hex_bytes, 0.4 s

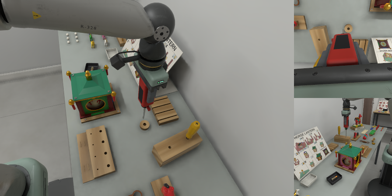R 31 397 329, -1 100 0, -45 -1 89, 42. Base. Camera 684, 6 79 61, 100 -8 0

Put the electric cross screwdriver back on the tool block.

6133BF90280B8027B1B59800800800
